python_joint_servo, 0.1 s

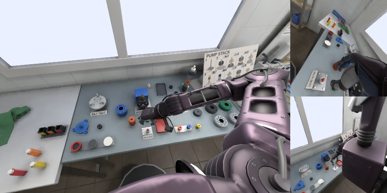R joints 85 63 -119 137 42 -36 33, 338 -107 107, 0 1 -100, 50 86 1, 32, tips 12 17 104, 19 62 105, 5 62 105, -8 34 56, -18 33 50. Torso joints 765. Base. Head -18 52. Camera 122 -26 620, 59 -19 -79, -31 -95 0
arm.servo_j([1.481, 1.107, -2.079, 2.390, 0.733, -0.622, 0.568])
arm.gripper.move(0.032)
arm.move_thumb(0.012, 0.017, 0.104)
arm.move_index(0.019, 0.062, 0.105)
arm.move_middle(0.005, 0.062, 0.105)
arm.move_ring(-0.008, 0.034, 0.056)
arm.move_little(-0.018, 0.033, 0.050)
torso.move(0.765)
base.move(0.000, 0.000, 0.000)
head.move(-0.313, 0.907)

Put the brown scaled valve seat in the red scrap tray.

arm.servo_j([1.651, 1.097, -2.094, 2.345, 1.005, -0.609, 0.418])
arm.move_little(-0.018, 0.033, 0.049)
head.move(-0.312, 0.906)
